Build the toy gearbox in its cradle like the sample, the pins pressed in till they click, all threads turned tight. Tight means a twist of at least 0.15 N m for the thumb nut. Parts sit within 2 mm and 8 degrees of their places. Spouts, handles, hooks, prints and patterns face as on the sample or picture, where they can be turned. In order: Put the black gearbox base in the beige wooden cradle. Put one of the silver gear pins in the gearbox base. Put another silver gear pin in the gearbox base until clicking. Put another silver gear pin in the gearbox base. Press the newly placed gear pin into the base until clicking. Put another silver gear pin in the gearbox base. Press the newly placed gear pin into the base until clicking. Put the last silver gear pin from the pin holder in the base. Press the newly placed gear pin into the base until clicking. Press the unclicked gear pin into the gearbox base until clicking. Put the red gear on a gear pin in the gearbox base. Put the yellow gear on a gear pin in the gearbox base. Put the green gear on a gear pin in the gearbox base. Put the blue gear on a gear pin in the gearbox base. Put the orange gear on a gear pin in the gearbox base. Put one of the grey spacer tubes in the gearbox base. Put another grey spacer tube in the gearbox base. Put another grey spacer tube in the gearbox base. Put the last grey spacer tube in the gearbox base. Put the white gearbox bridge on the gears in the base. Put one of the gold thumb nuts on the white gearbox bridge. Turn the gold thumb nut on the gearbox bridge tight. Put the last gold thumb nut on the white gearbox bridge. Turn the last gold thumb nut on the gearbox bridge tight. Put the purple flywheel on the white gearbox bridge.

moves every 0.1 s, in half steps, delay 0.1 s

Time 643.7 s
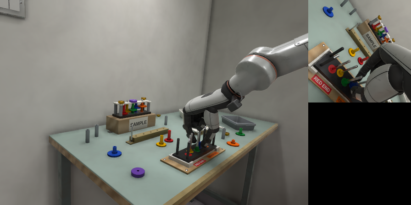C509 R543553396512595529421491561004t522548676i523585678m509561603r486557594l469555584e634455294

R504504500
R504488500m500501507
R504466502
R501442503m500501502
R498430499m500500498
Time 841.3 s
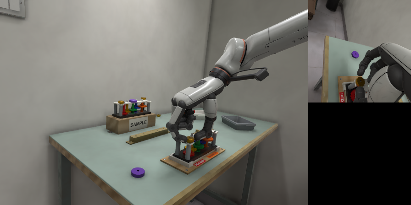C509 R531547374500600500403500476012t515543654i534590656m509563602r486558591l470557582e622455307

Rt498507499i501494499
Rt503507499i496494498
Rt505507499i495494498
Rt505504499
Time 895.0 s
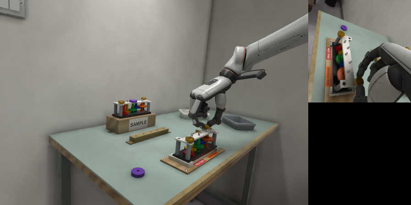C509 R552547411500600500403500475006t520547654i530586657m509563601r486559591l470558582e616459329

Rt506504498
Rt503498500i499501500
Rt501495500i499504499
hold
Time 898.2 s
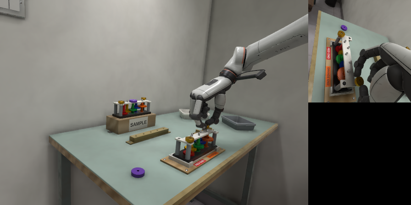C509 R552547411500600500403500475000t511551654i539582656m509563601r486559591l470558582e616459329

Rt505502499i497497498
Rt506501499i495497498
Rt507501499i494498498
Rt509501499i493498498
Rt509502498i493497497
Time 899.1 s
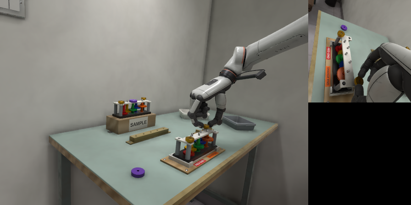C509 R552547411500600500403500475008t523546654i526587657m509563601r486559591l470558582e616459329

Rt502495500i499504500
Rt499496500i500504499
Rt493498500i505501499
Rt487502500i512498500
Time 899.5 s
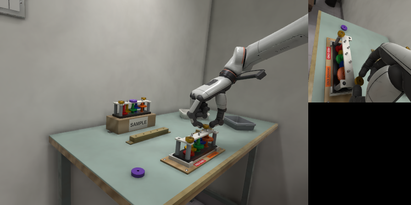C509 R552547411500600500403500475014t526542654i525590657m509563601r486559591l470558582e616459329

Rt485505500i514495500
Rt489506500i510494500
Rt496506499i503494499
Rt502507499i497493499
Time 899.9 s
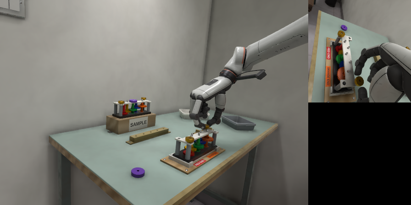C509 R552547411500600500403500475007t510546654i540586657m509563601r486559591l470558582e616459329

Rt505507499i496493498
Rt505505500
Rt505503499i497496498
R503500499t505502499i495497498
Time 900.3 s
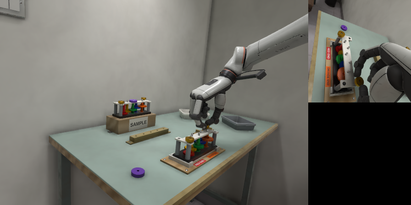C509 R552547411500600500403500475000t511551654i539582657m509563601r486559591l470558582e616459329

Rt507501499i494498498
Rt508501499i493498498
Rt510501499i493497498
Rt510502498i494496497
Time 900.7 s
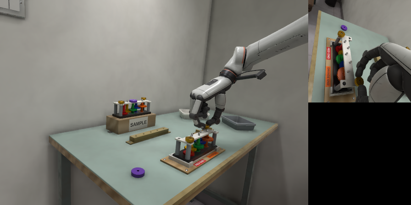C509 R552547411500600500403500475004t515548654i533585657m509563601r486559591l470558582e616459329

Rt509503498i495495497
Rt507504498
Rt503499500i498500500
Rt501496500i499504500
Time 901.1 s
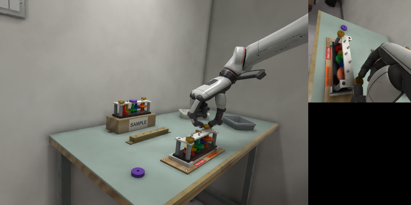C509 R552547411500600500403500475008t525546654i525586657m509563601r486559591l470558582e616459329

Rt500495500
Rt496496500i503502499
Rt490500500i510499500
Rt485504500i514496500
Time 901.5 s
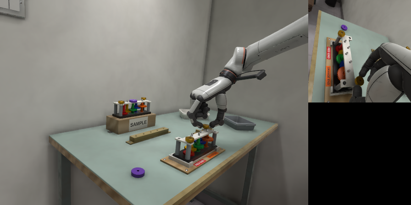C509 R552547411500600500403500475014t525541654i525590656m509563601r486559591l470558582e616459329

Rt486506500i512494500
R501498498t493507500i506494500
Rt500507499i499494499
Rt505508499i496493498
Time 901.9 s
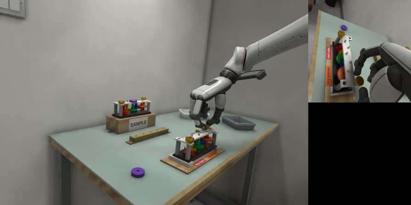C509 R552547411500600500403500475006t508547654i541584657m509563601r486559591l470558582e616459329

Rt506505499
Ri497496499
Rt505502499i496497498
Rt506501499i495497498
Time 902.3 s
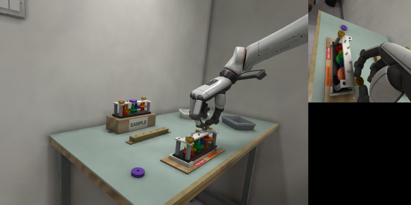C509 R552547411500600500403500475000t512551654i538582657m509563601r486559591l470558582e616459329

Rt508501499i494498498
Rt509501499i493498498
Rt509502498i493497497
Rt508503498i494496498
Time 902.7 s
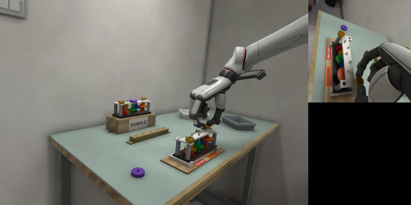C509 R552547411500600500403500475005t518548654i532585657m509563601r486559591l470558582e616459329

Rt507504498
Rt504499500i498500500
Rt502497500i499503500
Rt501495500i499505500
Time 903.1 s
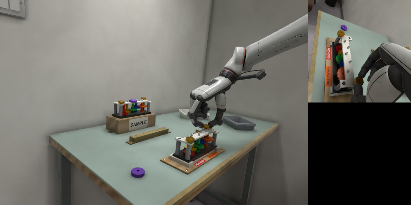C509 R552547411500600500403500475008t525545654i525586657m509563601r486559591l470558582e616459329

Rt498496500i501503499
Rt492498500i507501499
Rt487503500i513497500
Rt485506500i514494500
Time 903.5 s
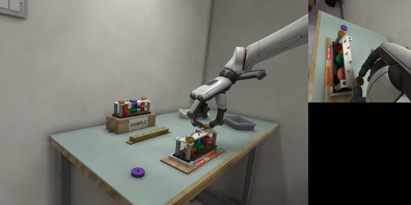C509 R552547411500600500403500475014t523541654i527590656m509563601r486559591l470558582e616459329

Rt491506500i509494500
Rt498506499i502494499
Rt503507499i497493499
Rt504507499i495493499
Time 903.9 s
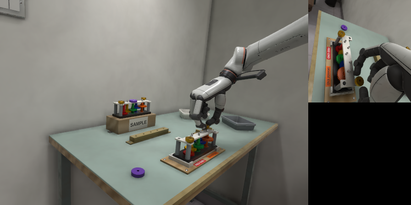C509 R552547411500600500403500475004t509548654i541584656m509563601r486559591l470558582e616459329

Rt504504500i496496499
Rt505502499
Rt506501499i496498498
Rt507501499i494498498
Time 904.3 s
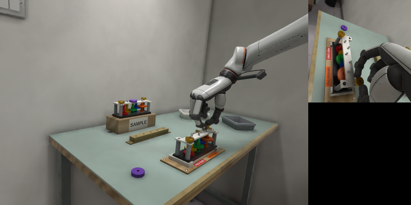C509 R552547411500600500403500475000t512551654i537581657m509563601r486559591l470558582e616459329

Rt508501499i493498498
Rt509501498i493498497
Rt509502498i494497497
Rt508503498
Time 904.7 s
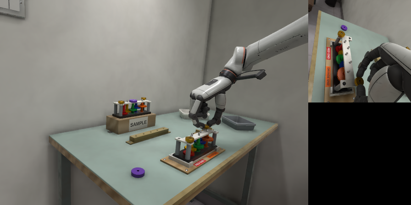C509 R552547411500600500403500475006t519547654i530585657m509563601r486559591l470558582e616459329

Rt506504498i498495498
Rt503498500i499501500
Rt502495500i499504500
Rt500495501
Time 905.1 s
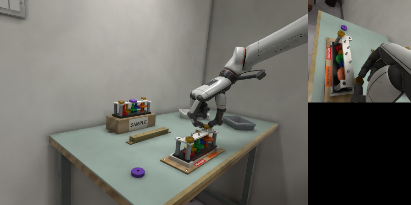C509 R552547411500600500403500475008t525546653i525587657m509563601r486559591l470558582e616459329

Rt495497501i505502500
Rt488501500i511499500
Rt484505500i514496500
Rt488506500i511494500
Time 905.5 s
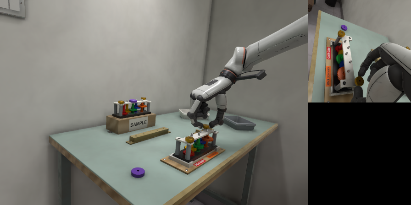C509 R552547411500600500403500475014t520541654i530590657m509563601r486559591l470558582e616459329

Rt495506500i504494499
Rt502507499i499493498
Rt505507499i496493498
Rt505505499i496495499
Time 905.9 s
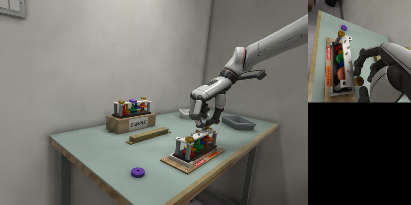C509 R552547411500600500403500475002t510549654i540582656m509563601r486559591l470558582e616459329

hold
Rt505502499i496497498
Rt507501499i495498498
Rt508500499i493498498
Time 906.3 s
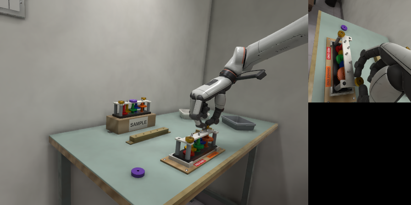C509 R552547411500600500403500475000t512551654i538582657m509563601r486559591l470558582e616459329

Rt509501498i493498498
Rt509502498i493497498
Rt509503498i495496498
Rt507504498
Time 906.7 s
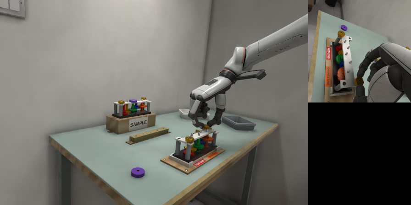C509 R552547411500600500403500475006t520546654i529586657m509563601r486559591l470558582e616459329

Rt504499500i499500500
Rt502496500i499503499
Rt501495500i499504499
Rt497496500i502503499
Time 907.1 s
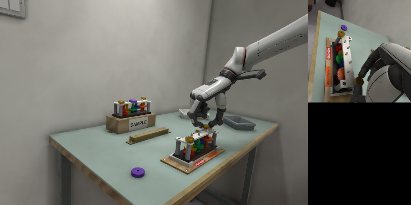C509 R552547411500600500403500475009t526545654i525588657m509563601r486559591l470558582e616459329

Rt490499500i508500500
Rt485503500i513497500
Rt485506500i513494500
Rt492507500i507494500
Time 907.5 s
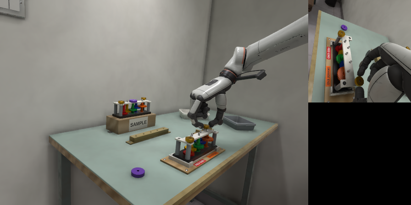C509 R552547411500600500403500475013t516542654i533589656m509563601r486559591l470558582e616459329

Rt500507500i501494500
Rt504507500i496493499
Rt505506499i496494498
Rt504503499
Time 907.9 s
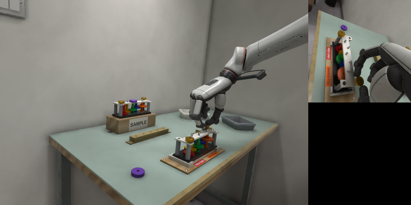C509 R552547411500600500403500475000t511551654i539582656m509563601r486559591l470558582e616459329

Rt505502499i497497498
Rt506501499i495498498
Rt508501499i494498498
Rt509501499i494498498
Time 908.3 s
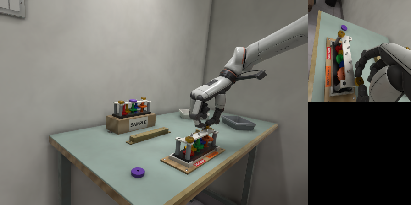C509 R552547411500600500403500475002t514550654i535583657m509563601r486559591l470558582e616459329

Rt509502499i493497498
Rt509503498i494496498
Rt508503498
hold
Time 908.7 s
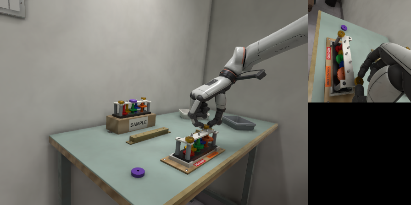C509 R552547411500600500403500475007t523546654i527586657m509563601r486559591l470558582e616459329

Rt503497500i499502499
Rt502495500i499504499
Rt499495500
Rt493497500i505502500
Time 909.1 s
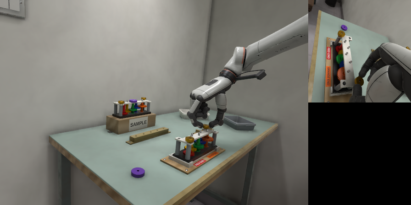C509 R552547411501600500403501475012t527543654i525589656m509563601r486559591l470558582e616459329

Rt487502500i512498500
Rt485505500i515495500
Rt489507500i510494500
Rt496506500i503494500
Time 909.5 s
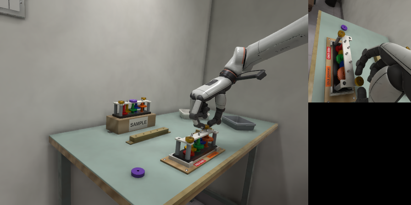C509 R552547411500600500403500475009t511545654i539587657m509563601r486559591l470558582e616459329

Rt502507500i497493499
Rt505507499i496493498
Rt505504499i496495498
Ri496497498
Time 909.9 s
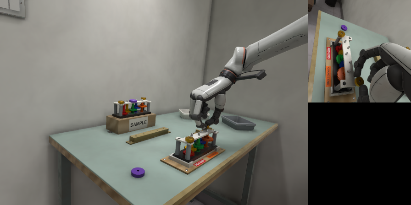C509 R552547411500600500403500475000t511551654i539581656m509563601r486559591l470558582e616459329

Rt505501499i495498498
Rt507501499i495498498
Rt508501499i494498498
Rt509501498i494497498
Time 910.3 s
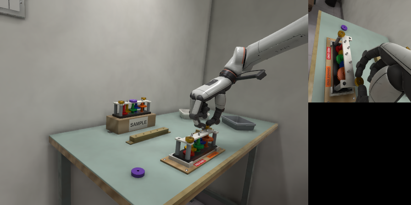C509 R552547411500600500403500475003t515549654i534584657m509563601r486559591l470558582e616459329

Rt510502498i494497498
Rt509503498i495496498
R503500499
Rt503498500i498501499
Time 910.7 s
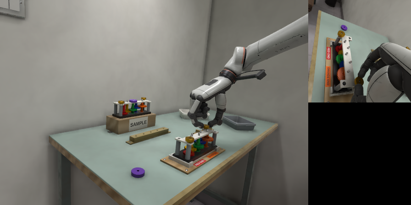C509 R552547411500600500403500475007t524546654i526586657m509563601r486559591l470558582e616459329

Rt502495500i499504499
Rt501495500
Rt496497500i504502500
Rt489500500i510499500
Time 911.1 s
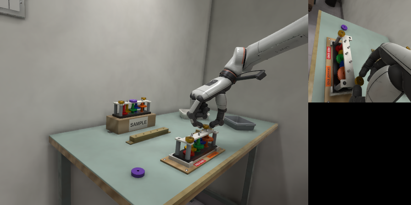C509 R552547411500600500403500475014t526542654i525590656m509563601r486559591l470558582e616459329

Rt485504500i514496500
Rt486506500i512494500
Rt493507500i505494500
Rt500507500i499494499
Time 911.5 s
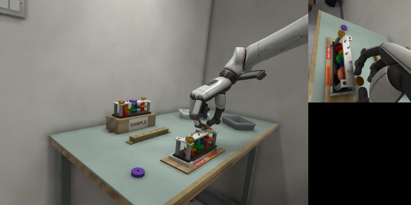C509 R552547411500600500403500475007t509546654i541585657m509563601r486559591l470558582e616459329

Rt505507499i496493498
Rt505505499i496495498
Rt504503500
Rt505502499i496497498
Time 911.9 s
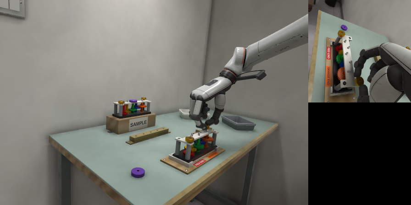C509 R552547411500600500403500475000t511551654i538582656m509563601r486559591l470558582e616459329

Rt506501499i495498498
Rt508500498i494498498
Rt509501498i493498498
Rt510502499i494497498
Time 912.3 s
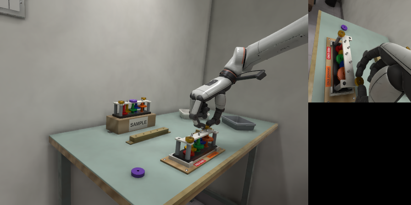C509 R552547411500600500403500475004t516548654i533585657m509563601r486559591l470558582e616459329

Rt509503499i494496498
Rt508504498
Rt504499500i498500500
Rt502497500i499502500
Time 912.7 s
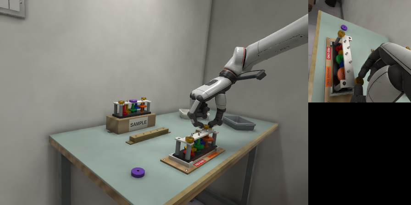C509 R552547411500600500403500475007t525546654i525586657m509563601r486559591l470558582e616459329

Rt501495500i499504499
Rt498496500i501503499
Rt492498500i507501500
Rt486503500i513497500
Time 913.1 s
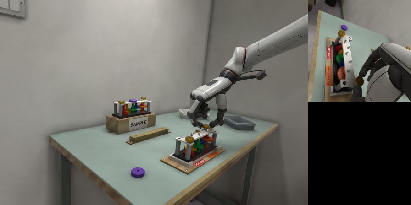C509 R552547411500600500403500475014t525541654i526590656m509563601r486559591l470558582e616459329

Rt485506500i514494500
Rt490507500i508494500
Rt498506499i502494499
Rt503507499i497493498
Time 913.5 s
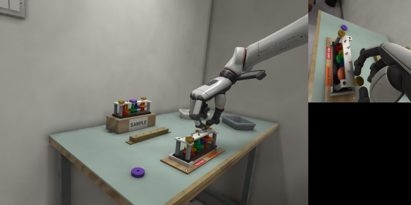C509 R552547411500600500403500475005t509547654i540584657m509563601r486559591l470558582e616459329

Rt505507499i496493498
Rt504504500i496496499
Rt505502500i496497499
Rt506501499i496498498
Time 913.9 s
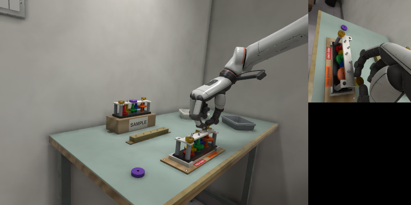C509 R552547411500600500403500475000t511551654i538582657m509563601r486559591l470558582e616459329

Rt508500499i495498498
Rt509501499i494498498
Rt509501499i493497498
Rt509502498i493496497
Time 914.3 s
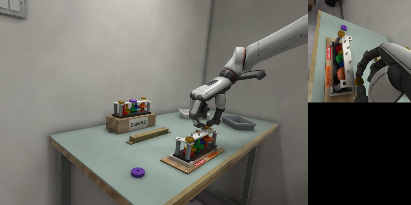C509 R552547411500600500403500475005t517548654i532585657m509563601r486559591l470558582e616459329

Rt508503498i495496498
Rt507504498
Rt503498500i499501500
Rt501495500i499504499
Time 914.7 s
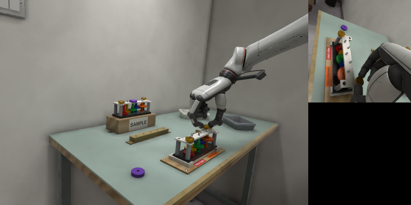C509 R552547411500600500403500475007t526546654i525587657m509563601r486559591l470558582e616459329

hold
Rt494497500i504502499
Rt488501500i511499500
Rt485505500i515495500
